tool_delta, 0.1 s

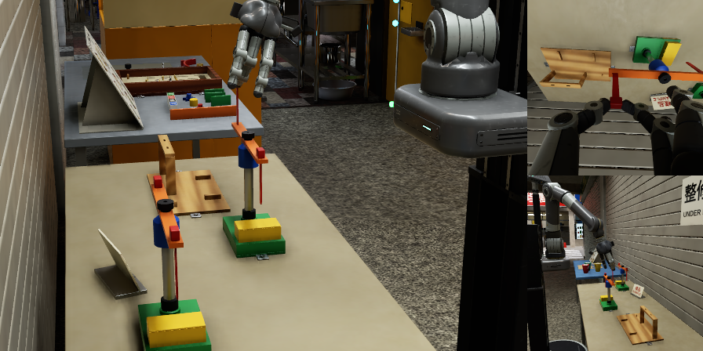R -59 383 1907, -35 93 -7, 21 0 -98, 16, tips 0 -20 175, 30 94 176, 0 20 177, -30 95 176. Base. Camera 714, 0 31 95, 100 1 0

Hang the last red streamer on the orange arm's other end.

R501500503500500500485t500510496i500500500m500484495r500500500 B500500500
